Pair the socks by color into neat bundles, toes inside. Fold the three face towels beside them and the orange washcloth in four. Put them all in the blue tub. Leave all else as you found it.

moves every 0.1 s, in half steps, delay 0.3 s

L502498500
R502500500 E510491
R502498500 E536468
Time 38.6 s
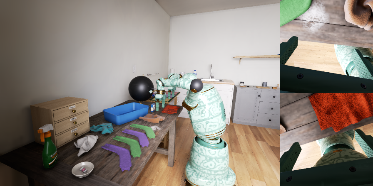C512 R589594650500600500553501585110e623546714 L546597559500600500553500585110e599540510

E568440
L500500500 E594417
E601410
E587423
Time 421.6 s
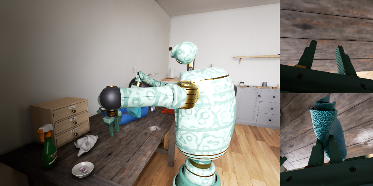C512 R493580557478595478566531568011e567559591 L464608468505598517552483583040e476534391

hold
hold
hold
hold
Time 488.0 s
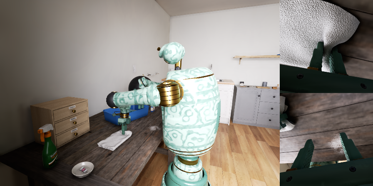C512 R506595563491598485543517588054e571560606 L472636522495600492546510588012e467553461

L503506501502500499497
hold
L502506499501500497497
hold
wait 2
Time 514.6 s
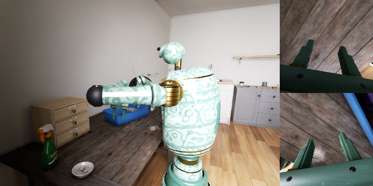C512 R497589556483598504462490592051e555563599 L467593490487598512599513498051e457537414

hold
B500499500
R500500500500498500500 B500496500
B499493500
B498489500
B497484500
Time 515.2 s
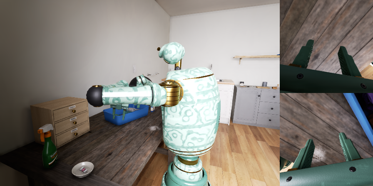C512 R497589557483598504462490592051e556563600 L467593491487598512599513498051e457537415

B497480500
B496477500
B496473500
R502498499 B495469500
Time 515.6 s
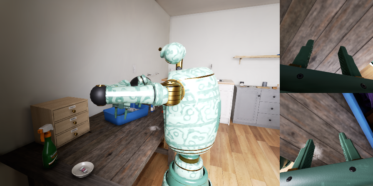C512 R501589562483598503462490592051e560563606 L471593496487598512599513498051e461537420

B495466500
B494462500
B493459500
B493457500
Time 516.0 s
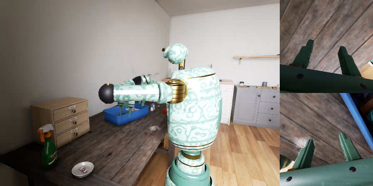C512 R509589573483598503462490592051e567563616 L479593507487598512599513498051e468537431

B493454500
B493451500
B492449499
B491446499
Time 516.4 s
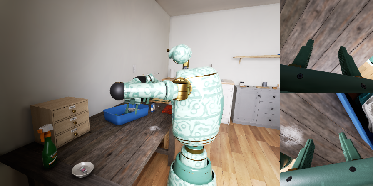C512 R520589589483598503462490592051e578563632 L490593523487598512599513498051e479537447

B491445500
B491444500
B491442500
B491441500
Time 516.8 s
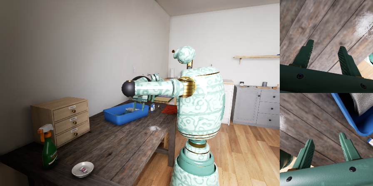C512 R534589608483598503462490592051e592563652 L503593542487598512599513498051e493537466

B491440500
B491440500
B491440500
B490440500
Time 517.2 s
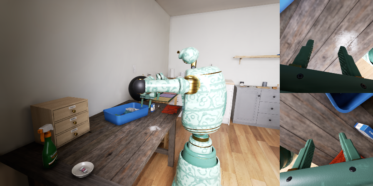C512 R548589630483598503462490592051e607563673 L518593564487598512599513498051e508537488

B490440500
B491441500
B491441500
B491442500
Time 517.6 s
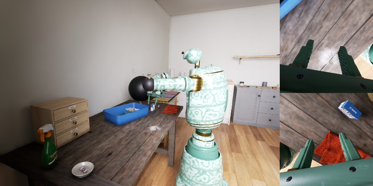C512 R564589652483598503462490592051e622563695 L533593586487598512599513498051e523537509

B491444499
B491446499
B492448500
B493450500
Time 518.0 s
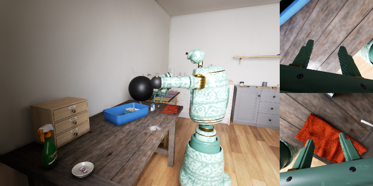C512 R578589673483598503462490592051e637563716 L548593607487598512599513497051e537537531

B493453500
B493456500
B493458500
B494461500
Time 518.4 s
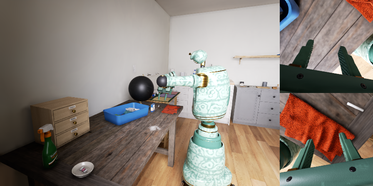C512 R591589691483598503462490592051e649563734 L561593625487599512599513497051e550537549

B494463500
B495467500
B496471500
B496475500
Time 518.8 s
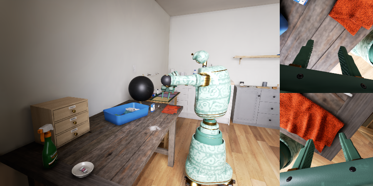C512 R601589706483598503462490592051e660563749 L571593640487598512599513497051e560537564

B496478500
B497482500
B498486500
B498490500
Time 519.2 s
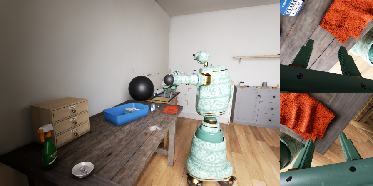C512 R608589715483598503462490592051e666563758 L578593649487598512599513497051e567537573

B499495500
hold
hold
hold
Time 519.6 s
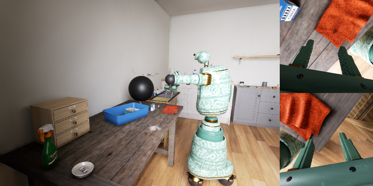C512 R611589719483598503462490592051e669563762 L580593653487598512599513497051e570537577

hold
hold
hold
R506520495501486497496 L514518498497504499496
